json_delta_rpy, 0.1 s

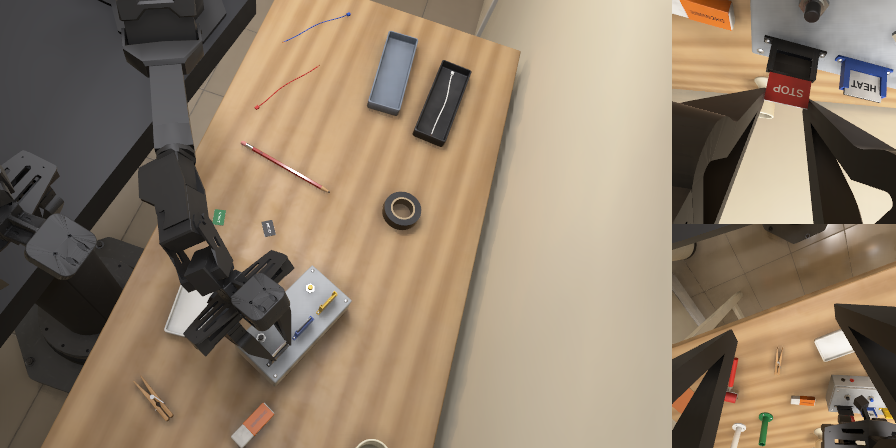R 270 -94 200, -2 -3 -100, -1 100 -3, 66. L 561 -34 91, 71 -19 -68, 28 96 2, 26. Camera 613 -178 810, -8 42 -90, 90 43 12

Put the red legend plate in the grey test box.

{"left": {"grip": 0.36}}
